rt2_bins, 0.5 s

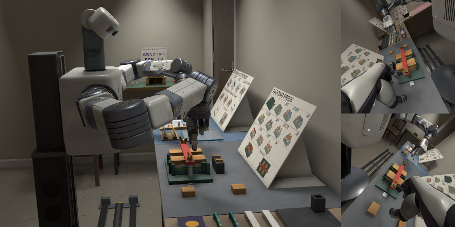R 358 -196 962, 0 0 -100, -1 100 0, 33, tips 15 14 125, 15 80 125, 6 44 74, -10 40 66, -21 39 60. L 361 194 959, -13 -8 -99, -26 96 -4, 33, tips 15 -14 124, 15 -79 125, 6 -43 74, -10 -40 66, -21 -39 59. Base. Camera 213 -1449 1328, 6 98 -21, 100 -7 -3

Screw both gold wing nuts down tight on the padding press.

1 128 128 128 128 128 128 166 128 128 128 128 128 128 128 128 128 128 128 128 128 128 128 128 128 128 128 128 128 167 128 128 128 128 128 128 128 128 128 128 128 128 128 128 128 128 128 128
